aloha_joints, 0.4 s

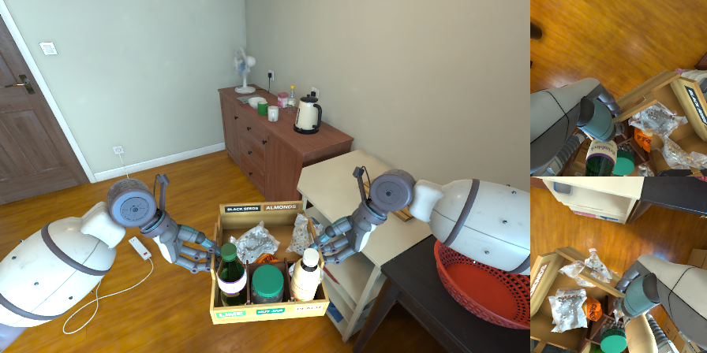R joints 79 51 -80 111 93 -71 132, 574 -65 1003, -21 85 -48, 9 -47 -88, 4, tips 20 52 151, 29 75 154, 5 78 154. L joints 25 49 -14 126 72 -94 145, 518 197 1006, 19 -86 -47, 11 -46 88, 6, tips 20 -49 152, 28 -74 153, 4 -76 153. Torso joints 546. Base. Head 8 36. Camera 147 13 1541, 80 11 -59, 14 -99 0
[0.433, 0.847, -0.248, 2.202, 1.260, -1.647, 2.537, 0.05, 0.020, -0.049, 0.152, 0.028, -0.074, 0.153, 0.004, -0.076, 0.153, 1.383, 0.894, -1.391, 1.933, 1.621, -1.247, 2.310, 0.03, 0.020, 0.052, 0.151, 0.029, 0.075, 0.154, 0.005, 0.078, 0.154, 0.546, 0.000, 0.000, 0.000, 0.141, 0.628]

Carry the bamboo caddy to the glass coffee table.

[0.423, 0.856, -0.233, 2.206, 1.273, -1.644, 2.535, 0.00, 0.023, -0.072, 0.143, 0.029, -0.053, 0.144, 0.006, -0.063, 0.147, 1.384, 0.901, -1.387, 1.932, 1.633, -1.251, 2.309, 0.00, 0.026, 0.078, 0.140, 0.029, 0.054, 0.145, 0.005, 0.065, 0.149, 0.547, 0.001, 0.001, 0.005, 0.141, 0.627]
